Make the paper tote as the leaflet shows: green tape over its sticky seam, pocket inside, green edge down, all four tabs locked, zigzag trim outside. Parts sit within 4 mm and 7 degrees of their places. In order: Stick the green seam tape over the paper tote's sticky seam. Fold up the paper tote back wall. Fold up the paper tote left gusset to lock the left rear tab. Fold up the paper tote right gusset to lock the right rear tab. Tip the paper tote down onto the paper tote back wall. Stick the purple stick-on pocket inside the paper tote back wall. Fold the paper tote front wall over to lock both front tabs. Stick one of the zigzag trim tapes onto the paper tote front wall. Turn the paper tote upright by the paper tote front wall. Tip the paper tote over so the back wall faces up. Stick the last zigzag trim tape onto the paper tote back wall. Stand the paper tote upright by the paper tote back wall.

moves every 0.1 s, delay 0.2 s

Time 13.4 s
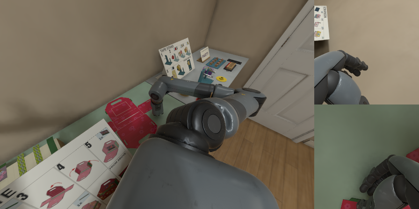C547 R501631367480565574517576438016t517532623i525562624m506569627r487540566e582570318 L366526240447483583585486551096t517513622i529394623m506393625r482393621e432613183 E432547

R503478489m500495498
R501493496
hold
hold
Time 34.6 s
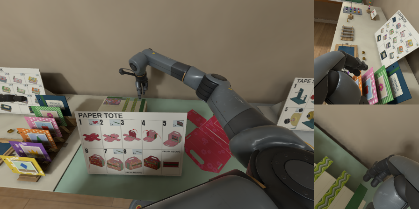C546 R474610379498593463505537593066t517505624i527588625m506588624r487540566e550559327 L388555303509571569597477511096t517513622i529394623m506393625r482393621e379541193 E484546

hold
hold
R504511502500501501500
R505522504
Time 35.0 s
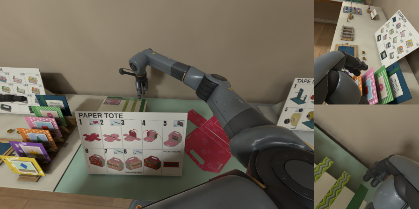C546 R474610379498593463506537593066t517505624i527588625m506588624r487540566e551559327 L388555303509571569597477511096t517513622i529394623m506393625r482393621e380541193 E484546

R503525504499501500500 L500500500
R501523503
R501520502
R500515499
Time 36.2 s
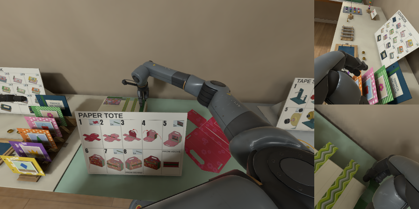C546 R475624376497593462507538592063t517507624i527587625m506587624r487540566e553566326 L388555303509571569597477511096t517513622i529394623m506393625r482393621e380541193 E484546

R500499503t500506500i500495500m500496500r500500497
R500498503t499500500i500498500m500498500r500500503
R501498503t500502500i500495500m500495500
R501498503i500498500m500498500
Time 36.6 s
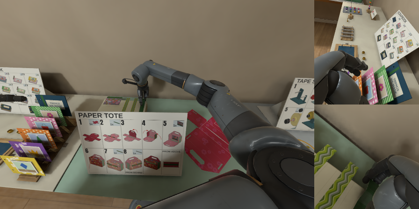C546 R475624378497593462507538592051t517515624i527582625m506582624r487540562e552565326 L388555303509571569597477511096t517513622i529394623m506393625r482393621e380541193 E484546

R501498503t501507499i500497499m500497499r500501499
R500499503t500503500i500496500m500496500r500500501
R500499503t500504500i500495500m500495500r500500501
R500498503t500503500
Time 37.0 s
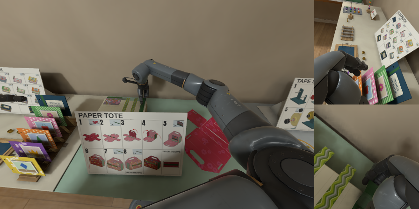C546 R476623379497593462507538592044t517518623i526578624m506579624r487541565e552565326 L388555303509571569597477511096t517513622i529394623m506393625r482393621e380541193 E484546

R500498502t500504500i500495500m500495500
R500499502t500504500i500496500m500496500
R500499503t500503500i500496500m500496500
R500498503t500504500i500496500m500496500
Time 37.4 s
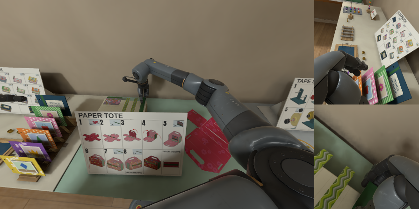C546 R476623380497593462507538592034t517522624i526572624m506573624r487540567e551564326 L388555303509571569597477511096t517513622i529394623m506393625r482393621e380541193 E484546

R500498503t500504500i500496500m500496500
R501499503t500504500i500496500m500496500
R501499503t500504500i500496500m500496500
R500498503t500504500i500496500m500496500
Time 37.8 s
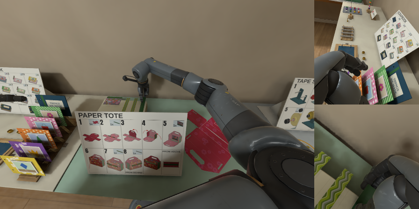C546 R476622382497593462507538592025t517526624i525567624m506568624r487540567e550564327 L388555303509571569597477511096t517513622i529394623m506393625r482393621e380541193 E484546

R500498503t500504500i500496500m500496500
R501499502t500504500i500495500m500496500
R501499503t499504500i500495500m500496500
R501498503t499504500i500495500m500495500
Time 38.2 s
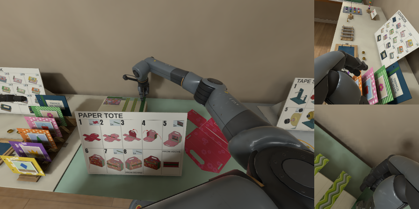C546 R476621383497593462507538592015t517531624i525563625m506563624r487540567e549563327 L388555303509571569597477511096t517513622i529394623m506393625r482393621e380541193 E484546

Rt500505500i500495500m500495500
Rt500505500i500495500m500495500
R500500500t500505500i500495500m500495500
Rt500505500i500496500m500495500
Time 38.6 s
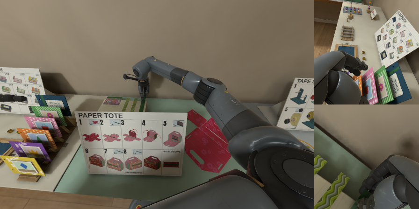C546 R476621384497593462507538592004t517536624i524556625m506557624r487540567e549563327 L388555303509571569597477511096t517513622i529394623m506393625r482393621e380541193 E484546

Rt500501500i500499500m500500499
Rt501505498i500498499m500499499r500500499
Rt501508496i500497498m500498498r500500497
Rt501508497
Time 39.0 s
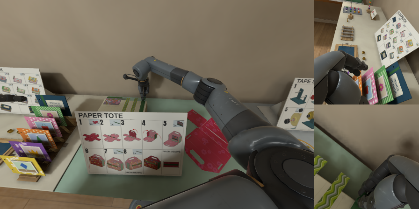C546 R476621384497593462507538592000t517538624i524554625m506554624r487540567e549563327 L388555303509571569597477511096t517513622i529394623m506393625r482393621e380541193 E484546

Rt501508498i500496499m500497499r500500497
Rr500500497
Rr500500497
Rr500500497
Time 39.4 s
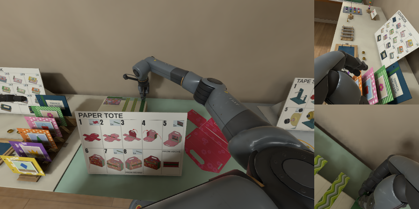C546 R476621384497593462507538592000t517539623i524553625m506553624r487540563e549563327 L388555303509571569597477511096t517513622i529394623m506393625r482393621e380541193 E484546

Rr500500497
hold
Rr500501498
hold
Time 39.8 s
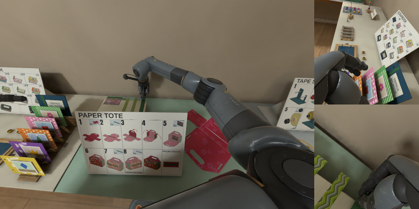C546 R476621384497593462507538592000t517539624i524553625m506553624r487541559e549563327 L388555303509571569597477511096t517513622i529394623m506393625r482393621e380541193 E484546

hold
R501500501r500501498
hold
hold
R501494496
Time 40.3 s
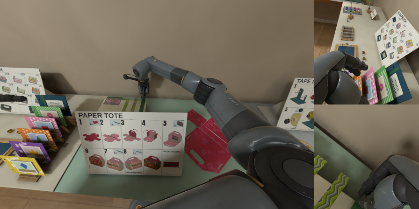C546 R476621384497593462507538592000t517539624i524553625m506553624r487542557e549563327 L388555303509571569597477511096t517513622i529394623m506393625r482393621e380541193 E484546

R501489491e507500500
R501487489
R501487488
R501484486
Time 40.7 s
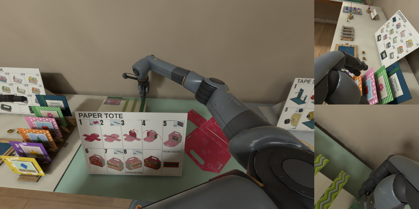C546 R476618381497593462507538592000t517540624i524553625m506553624r486542556e551563327 L388555303509572569597477511096t517513622i529394623m506393625r482393621e380541193 E484546

R499480483500500500500
R499477480
R498474477
R498473476
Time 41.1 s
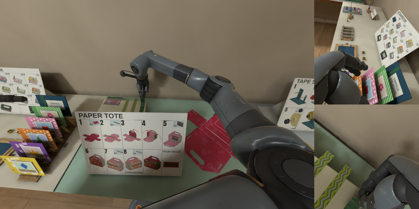C546 R476610375497593463507537593000t517540624i524553625m506553624r486542556e555561327 L388555303509572569597477511096t517513622i529394623m506393625r482393621e380541193 E484546

R497474476
R498477478
R498478478
R498479479
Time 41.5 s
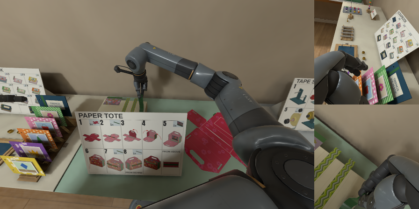C546 R475599364497593463507537593000t517540624i524553625m506553624r486542556e558557327 L388555303509571569597477511096t517513622i529394623m506393625r482393621e380541193 E484546

R498480479
R498483482
R499485486
R499486490
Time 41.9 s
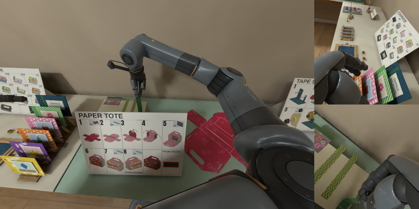C546 R474590355497593463507537593000t517540624i524553625m506553624r486542556e560554327 L388555303509571569597477511096t517513622i529394623m506393625r482393621e380541193 E484546

R500488493
R500489495e499491500
R500488495e500487500
R500482497e501481499
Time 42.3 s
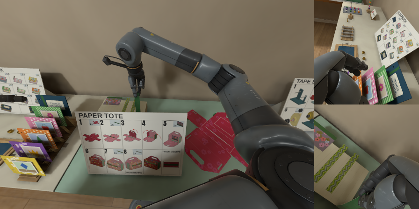C546 R474584351497593463507537592000t517540624i524553625m506553624r486542556e560551327 L388555303509571569597477511096t517513622i529394623m506393625r482393621e380541193 E484546

R500479499e499479499 Le501498499
R500485500e500486499
hold
hold
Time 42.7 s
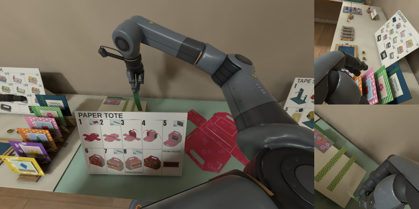C546 R474576350497593463507537593000t517540624i524553625m506553624r486542556e560543327 L388555303509572569597477511096t517513622i529394623m506393625r482393621e380541193 E484546

hold
R503497503496510506500
R505494506493519511500
R507493508492522513500
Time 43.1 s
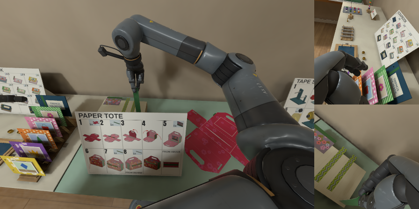C546 R474576350495592462508538592000t517540624i524553625m506553624r486542556e560542327 L388555303509572569597477511096t517513622i529394623m506393625r482393621e380540193 E484546

R508494507492522514500
R507494506492522514500
R506494506491522513500
R506494506491523512500
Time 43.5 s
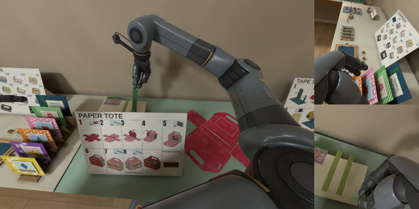C546 R476573353463583458528553580000t517540624i524553625m506553624r486542556e567546326 L388555303509571569597477511096t517513622i529394623m506393625r482393621e380540193 E484546

R506495505490523511500
R506495505489522511500
R506495506489522511500
R505494505489522510500
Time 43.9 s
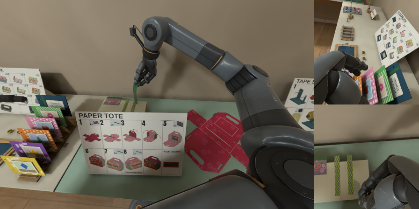C546 R478570356435568465541570558000t517540624i524553625m506553624r486542556e574550324 L388555303509571569597477511096t517513622i529394623m506393625r482393621e380540193 E484546

R505494504489522510500
R505495504489522510500
R504495504489520510500
R503497503493512506500
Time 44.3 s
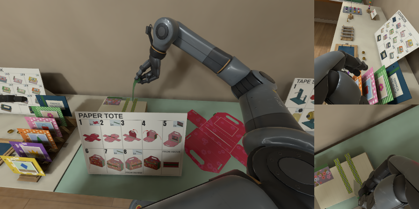C546 R479567359416551481544584530000t517540624i524553625m506553624r486542556e580554322 L388555303509571569597477511096t517513622i529394623m506393625r482393621e380540193 E484546

R501499501
hold
R499500500500500500500
hold
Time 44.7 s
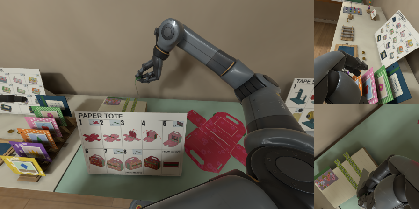C546 R480566360410543490541590516000t517540624i524553625m506553624r486542556e583556320 L388555303509571569597477511096t517513622i529394623m506393625r482393621e380540193 E484546

B500500499
Rt500508497i500496498m500499500r500501500 B500500494
B500500484
B500500472
